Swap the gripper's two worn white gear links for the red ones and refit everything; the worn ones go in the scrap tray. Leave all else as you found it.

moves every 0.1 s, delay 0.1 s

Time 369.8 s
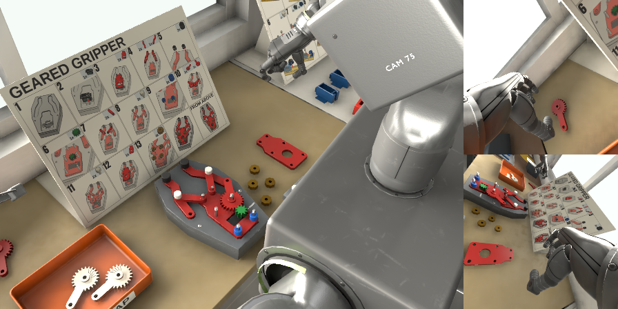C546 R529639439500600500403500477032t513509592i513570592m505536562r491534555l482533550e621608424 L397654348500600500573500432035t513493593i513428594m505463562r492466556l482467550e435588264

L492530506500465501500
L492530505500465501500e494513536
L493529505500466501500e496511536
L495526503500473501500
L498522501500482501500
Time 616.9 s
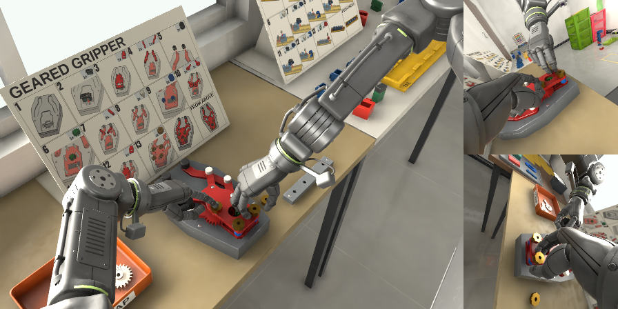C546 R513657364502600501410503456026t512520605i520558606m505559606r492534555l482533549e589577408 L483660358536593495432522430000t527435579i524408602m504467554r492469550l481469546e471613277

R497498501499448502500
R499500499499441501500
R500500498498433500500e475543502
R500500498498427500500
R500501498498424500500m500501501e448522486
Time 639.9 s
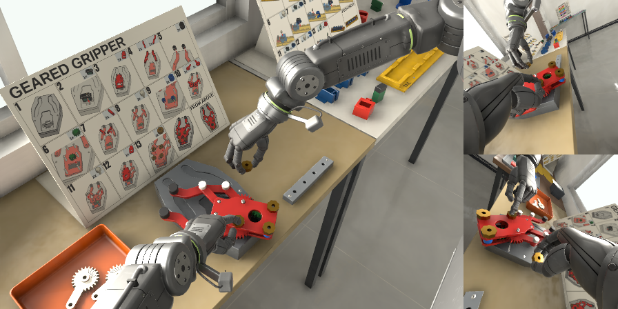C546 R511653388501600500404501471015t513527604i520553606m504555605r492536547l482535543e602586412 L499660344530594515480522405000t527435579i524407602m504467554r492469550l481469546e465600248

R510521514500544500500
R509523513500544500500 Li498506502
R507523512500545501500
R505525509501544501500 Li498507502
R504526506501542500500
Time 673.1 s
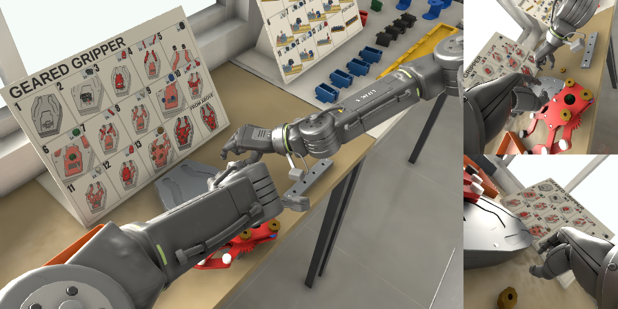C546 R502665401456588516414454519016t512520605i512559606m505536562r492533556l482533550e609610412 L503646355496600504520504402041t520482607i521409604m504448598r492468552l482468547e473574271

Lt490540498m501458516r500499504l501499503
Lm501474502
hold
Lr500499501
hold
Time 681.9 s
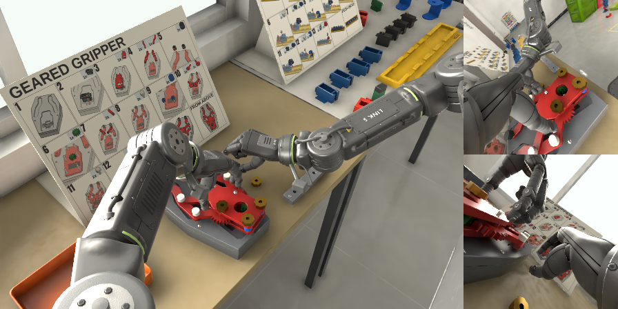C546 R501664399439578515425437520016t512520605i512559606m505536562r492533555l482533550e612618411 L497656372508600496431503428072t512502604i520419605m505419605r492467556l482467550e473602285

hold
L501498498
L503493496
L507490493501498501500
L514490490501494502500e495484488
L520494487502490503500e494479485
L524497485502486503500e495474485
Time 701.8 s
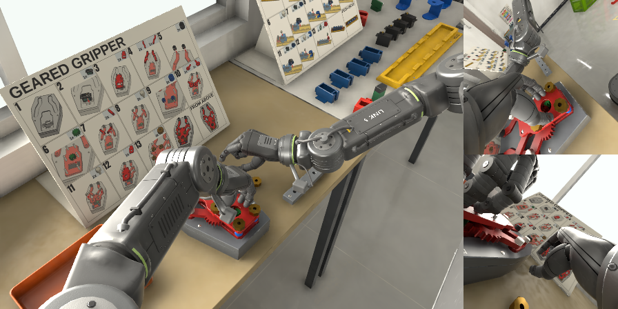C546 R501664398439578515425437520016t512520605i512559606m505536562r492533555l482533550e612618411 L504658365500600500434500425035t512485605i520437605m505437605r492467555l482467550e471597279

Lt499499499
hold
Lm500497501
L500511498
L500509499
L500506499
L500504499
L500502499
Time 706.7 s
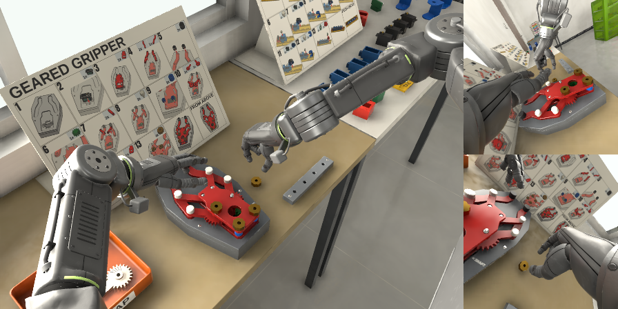C546 R515659395500600500425500566016t512520605i512559606m505536562r492533555l482533550e600601413 L478650366532595503448521417027t554418564i522382584m504375590r487390592l467409582e470608275

Lt498504506i501506506m499521514r500505504l500498499
Lt493510513i502515513m500567514r502541515l502517509
Lt484514514i502520515m501588480r505577495l510553505
Lt477515511m501564450r505571460l514564478
Lt484510507i501510505r500540452l510544460
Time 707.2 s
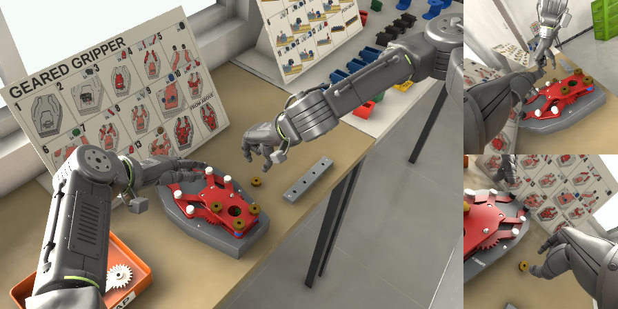C546 R515659395500600500425500566016t512520605i512559606m505536562r492533555l482533550e600601413 L478650366532595503448521417000t540427577i524398597m504457588r492448594l474441586e470608275

Lt492506502i500508503r500508468
Lt498501499m500500494r501500490l503500488
Lt500501499m500500498r501499495l501499496
Rt500499500i500501500m500500501 Lt500501499r501500498
Rt500493501i500508501m500499508 Lr500500498
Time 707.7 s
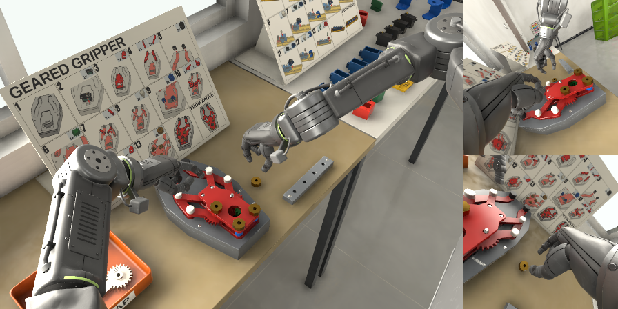C546 R515659395500600500425500566016t512519605i512559606m505536562r492533555l482533550e600601413 L478650366532595503448521417000t528434580i524408602m505466554r492468550l482469547e470608275

Rt500485501i503518501m499509527 Ll500500499
Rt500477500i504523500m498533539
Rt501480499i505517499m498547532
Rt501486498i505510498m501538514
Rt500492498i504506498m502520502
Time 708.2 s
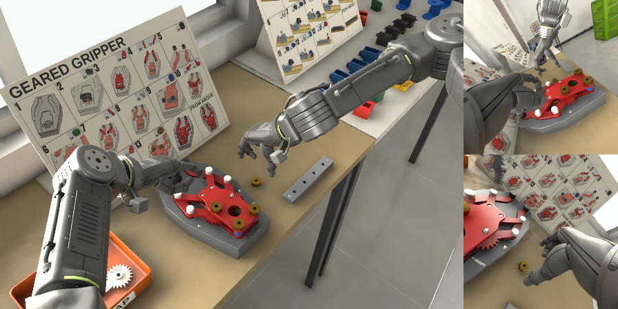C546 R515659395500600500425500566075t513494605i518585606m504578606r492533555l482533550e600601413 L478650366532595503448521417000t528435579i524408602m505466554r492469550l482469546e470608275

Rm502511500
Rm501507500
hold
Rt500506501i500497500m500493500 L503502499500498500500
Rt500511501i500491500m500489500 L508507499500495500500
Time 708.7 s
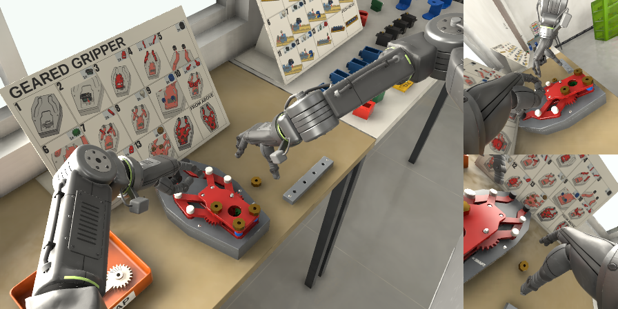C546 R515659395500600500425500566081t513490603i520585606m506589606r492533555l482533550e600601413 L478650366532595503448521417000t528435579i524408602m505466554r492469550l482469546e469608275

R500500499t500513501i500492500m500489500 L510516499500492499500e498504491
R500501500t500512500i500495498m500489499 L508526499501489499500e498509488
R500503500t500512500i500493499m500488500 L504530498501489499500e499512490
R501505500t500512500i500490500m500488500 L502527498e500512495
R501507499t500512500i500488500m500488500 L501520499500496500500e501509500
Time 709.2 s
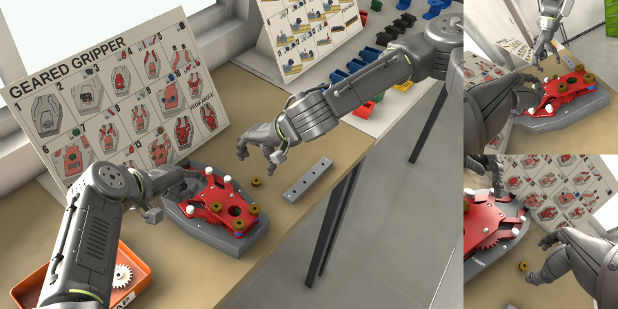C546 R515660395500600500425500566049t513509605i520572605m505570605r492533555l482533550e599601413 L481659366533594508459521411000t528435579i524408602m505466554r492469550l482469546e469611271

R501509499500501500500t500505500i500490500m500495500 L501515499e502510501
R501510500t500503500m500496500 L500511499e502508501
R501511500t500499500i500499500m500499500
R501511500t500505499i500498499m500496499r500500499l500500499
R501511499t500502500i500499500m500499500r499500500l500499500 L501502499i499501501
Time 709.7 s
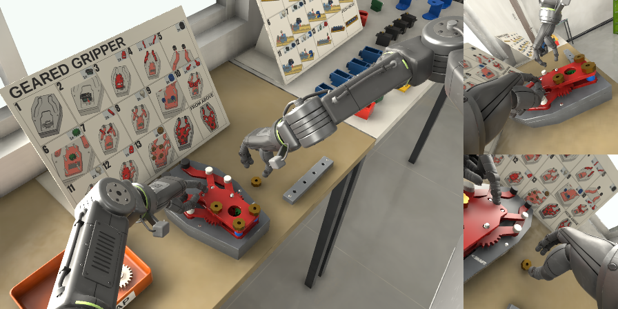C546 R515664395500600500426500567030t513517604i520560605m505560605r492533555l482533550e599603413 L481664366533594509461522411000t528435579i525405601m505466554r492469550l482469546e469613271

R501509499t500502500i500498500m500499500l500499500
R501508499t500506499i500496500m500497500r500501499l500500499
R500506500t499500500i500501500m500501500r500501500l500501500 Li498504502
R500505500t500499500i500502500m500501500 Li498505502
Ri500502500r500500501 Li498506502
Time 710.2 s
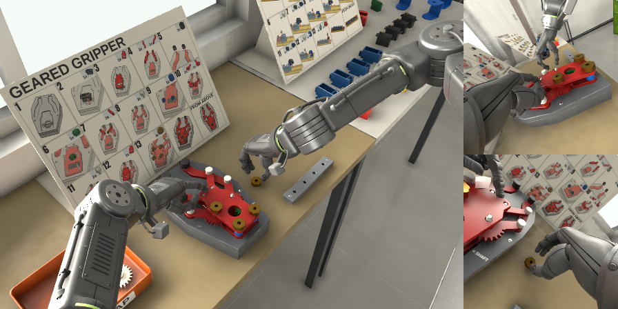C546 R515667395500600500426500567025t512521604i520558605m505559605r492534555l482533550e599605413 L481664366533594509461522411000t528435579i525405601m505466554r492469550l482469546e469613271

Li498506503
Li498506503
R501500499 Li498507503
Li498505502
hold
R500501500
R500505500 Li497505502
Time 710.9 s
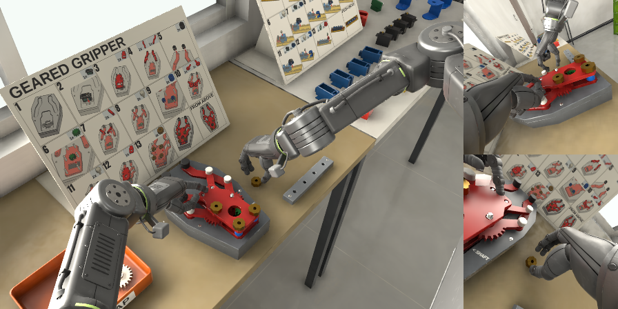C546 R515668395500600500426500567027t513519604i520560605m505559605r492534556l482533550e599605413 L481664366533594509461522411000t528435579i525406601m505466554r492469550l482469546e469613271

R501511499
R501514499 Li497506502
R501515499 Li498506502
R500510500 Li498507502
Li498508502
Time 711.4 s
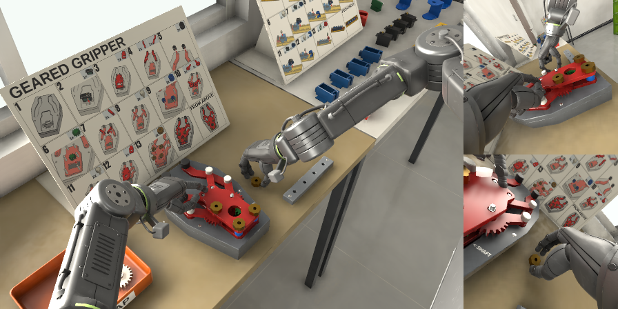C546 R515673395501600500426500567027t513519604i520560605m505559605r492534556l482533550e598608413 L481663366533594509461522411000t528435579i524406601m505466554r492469550l482469546e469613271

Li498508502
Li498508502
Li498508503
Li498509503
hold
Rt500505500i500495500m500495500
hold
Ri500495500m500495500 Li498509503
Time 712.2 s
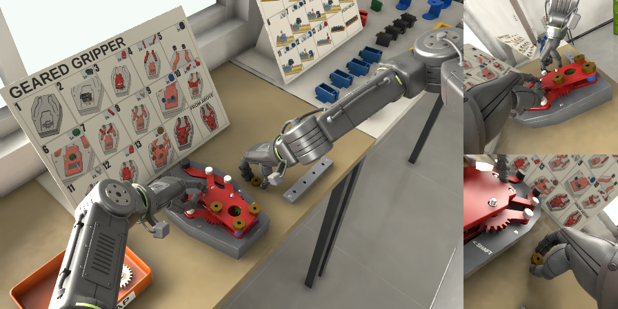C546 R515674395500600500426500567021t513523604i520556605m505556605r492534556l482533550e598608413 L481663366533594509461523411000t528435579i524409602m505466554r492469550l481469546e469613271

Ri500499500m500499500 Li499505502
Rt500507498i500497499m500497499r500500498l501500499 Li500500501
Rt500502500i500498500m500498500r500500499l501499500 Li500499500
Rt500503500 Li500499500
Rt501507498i499496499m500496498r500500499l501500499
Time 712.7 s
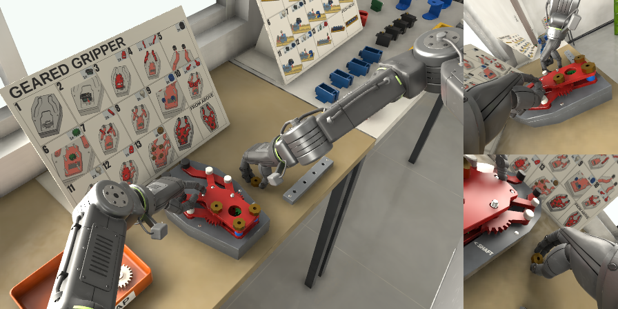C546 R515673395500600500426500567020t512523605i520555606m505555606r492534555l482533550e598608413 L481663366533594510461523411000t528435579i524408602m505466554r492469550l481469546e469613271

Rt500503500i500498500m500498500r500500501l501500500
Rt500504499i500497499m500498499r500500501
Rt500508498i499496499m500496499r500500499l500500499
Rt501512496i499494498m500494498r500500497l500500498
Rt501511497
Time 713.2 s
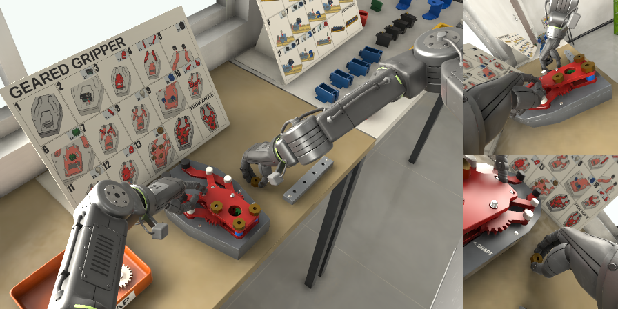C546 R515673395500600500426500567010t513529603i520552605m505551604r492534553l482533548e598608413 L481664366533594509461523411000t528435579i525406601m505466554r492469549l481469546e469613271

Rr500500497l501500498
R501500499i499495499
Ri499495499r500500498l501501498
Rt500505499r500500498l500500499 Li499503501
Rt500502500i500498500m500499500r500500499 Li499504501
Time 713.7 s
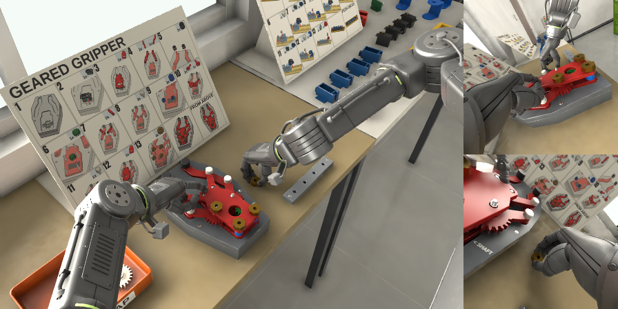C546 R515673395500600500426500567009t513529603i520552605m505550604r492534550l483533546e598608413 L481664366533594509461522411000t528435579i524406601m505466554r492469549l481469546e469613271

Rt500499500i500501500m500501500r500500501l500500501
Rm500503500r500500502l500500501
Rt500499500i500502500m500503500l500500501 Li500503501
Rt500497500i499503500m500504500r500500501l500500501 Li500502501
Rt500497500i499503500m500504500
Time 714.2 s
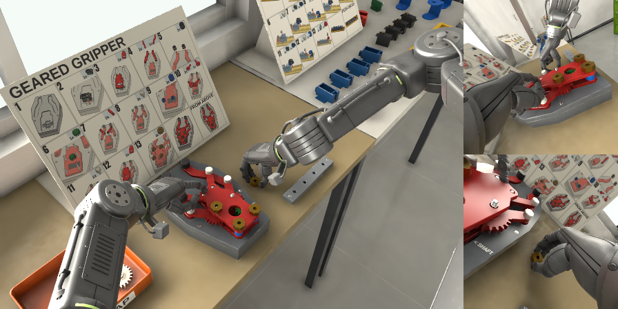C546 R515674395500600500426500567018t513525604i520556605m505555604r492533552l482533547e598608413 L481664366533594509461522411000t528435579i525406601m505466554r492469549l481469546e469613271

Rr500500501 Li500501501
Ri500502500 Li499502501
Li499501501
Ri500502500 Li499502501
R500500500 Li499503501
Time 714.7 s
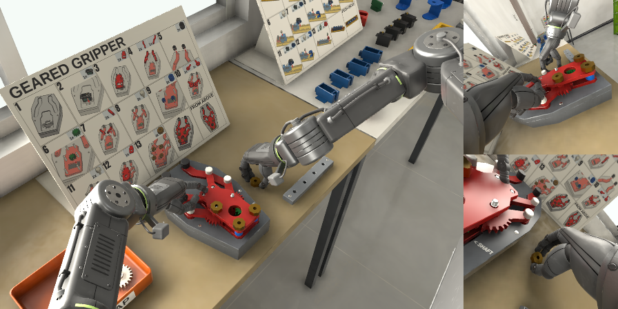C546 R515674395500600500426500567022t513523604i520558605m505557604r492533553l482533548e598608413 L481664366533594509461522411000t528435579i525404600m505466554r492469549l481469546e469613271

Li499504502
R499501500
hold
Li499504502
Ri501502500 Li500503501
Li500504501
hold
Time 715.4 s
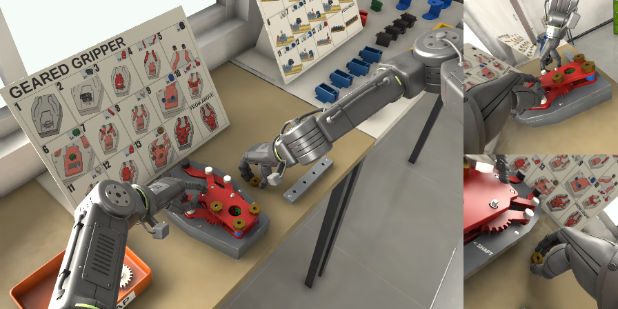C546 R515674395500600500426500567023t512523604i521559605m505557604r492533553l482533548e598608413 L481664366533594509461522411000t528435579i525405601m505466554r492469549l482469546e469613271

hold
Rt501500500 Li499505502
hold
Li499505502
Ri500500501 Li499503501
Li499501501
Rt500499500m500501500r499500502l501500502
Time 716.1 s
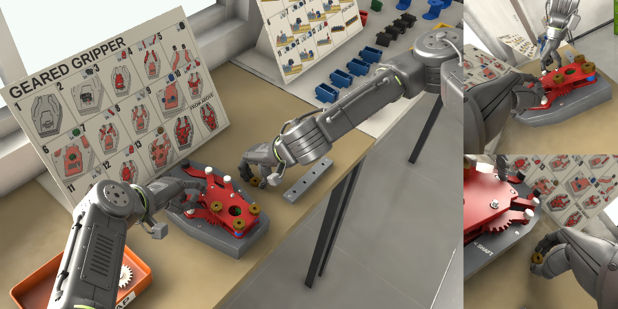C546 R515674395500600500426500567023t513523604i520559606m505557604r492533553l482533548e598608413 L481663366533594510461523411000t528435579i524407602m505466554r492469550l481469546e469613271

R501501500499500500500t500503501i500495500m500496501
Ri500495500m500496501 Li500501500
Rt500501500i500497499m500498500l500500501
Rt500506499i499495499m500498499r500501500
Rt500510497i499493498m500495498r500501498l500500498
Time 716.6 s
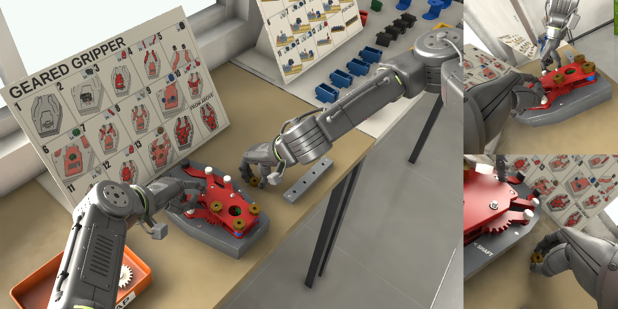C546 R515674395500600500426500567018t513524605i520555605m505554605r491533555l482533550e598608413 L481663366533594510461523411000t528435579i524407601m505466554r492469550l481469546e469613271

Rt500512497i499493499r500500497l501500498
hold
Rr500500498l501501498
Rt501506498i499495498m500497499r500500498 Li499501501
Rt501504499i499496499m500499500r500500498l500500498
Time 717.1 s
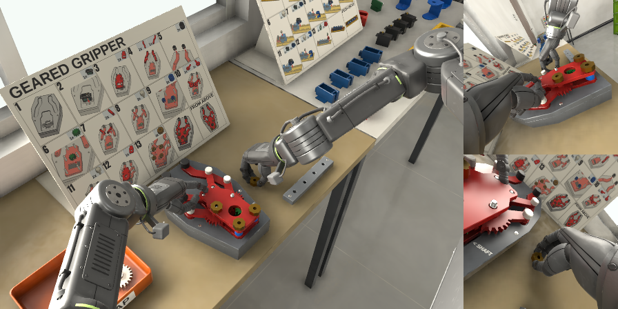C546 R515674395500600499426500567009t512530603i520552605m505551604r492534552l483534547e598608413 L481664366533594509461522411000t528435579i525405601m505466554r492469549l481469546e469613271

Rt501502499i499497499r500500498l500500498 Li499503501
Rt501501500i499498500m500500501r500501499 Li499504502
Rt501501500
Rt501501500i500499500m500501500r500501501l500500501
Rr500500502l500500502
